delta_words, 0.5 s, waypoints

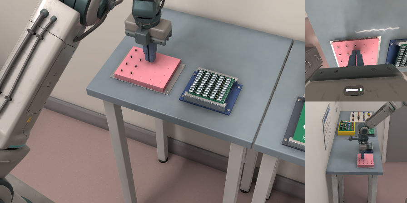R -50 812 862, 0 100 0, 90 0 -43, 3. Camera 1651, -4 76 65, 100 5 0

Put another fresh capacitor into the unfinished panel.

R right 17 up 32 near 14 close 3
